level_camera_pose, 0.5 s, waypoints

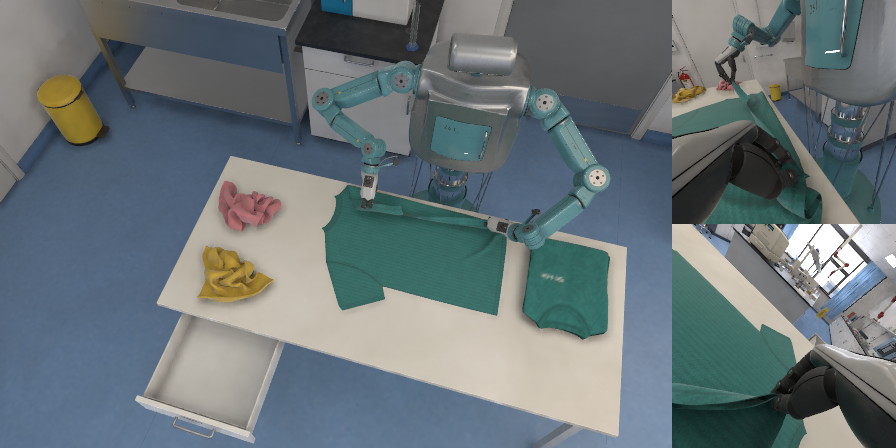R 70 1733 1136, -1 100 -5, -27 -5 -96, 0, tips 14 40 125, 21 49 125, 3 47 125. L 540 1793 1085, 16 84 53, 96 0 -30, 0, tips 17 -42 122, 23 -57 126, 4 -53 124. Base. Camera 2678, -3 85 52, 100 3 0
R518933534499600495473495404000t500500500i500500500m500500500 L635948521516584553596500470000t500500500i500500500m500500500 B500500500

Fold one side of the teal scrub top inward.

R516939528503599511471511405000t506536481i496476486m503488492 L635949520521570568596500470000t502473486i496524488m501509495
